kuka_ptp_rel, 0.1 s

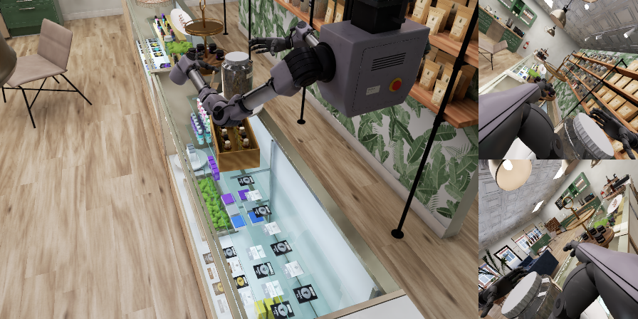R joints 52 -8 54 64 -69 14, 697 49 1239, -26 93 -26, 96 27 0, 96, tips 15 -38 107, 29 132 104, 5 133 105, -19 133 102, -45 125 82. L joints 34 33 77 93 -64 24, 652 310 1241, 7 -96 -26, -100 -7 0, 96, tips 15 38 107, 29 -132 104, 5 -133 105, -19 -134 101, -45 -125 81. Torso joints 634. Base. Camera -911 843 1969, 73 -31 -62, -40 -92 -2

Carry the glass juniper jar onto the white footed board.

END
